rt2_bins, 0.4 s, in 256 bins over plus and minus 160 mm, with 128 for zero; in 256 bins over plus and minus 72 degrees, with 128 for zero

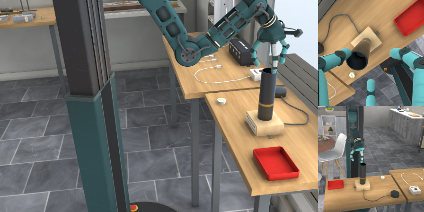R 524 134 1094, 9 2 -100, -80 -59 -8, 83, tips 0 -51 152, 43 25 153, -43 25 153. Base. Camera 366 -1100 1579, -18 86 -47, 98 18 -5

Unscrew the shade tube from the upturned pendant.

0 132 153 126 126 135 124 111 128 128 128 128 128 128 128 128 128 128 128 128
